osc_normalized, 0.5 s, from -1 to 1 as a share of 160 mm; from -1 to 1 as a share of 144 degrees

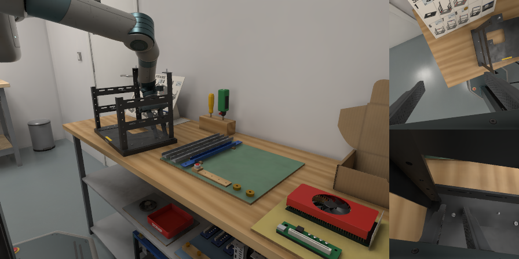R 610 -94 842, 5 -42 -90, -99 -12 0, 36. L 472 400 1306, 0 0 -100, 0 -100 0, 128. Base. Camera 204 -1102 1219, 48 82 -31, 86 -50 0

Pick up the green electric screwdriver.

[-0.134, 0.182, 0.559, 0.000, 0.000, 0.000, -0.03, 0.000, 0.000, 0.000, 0.000, 0.000, 0.000, -1.00, 0.000, 0.000, 0.000]
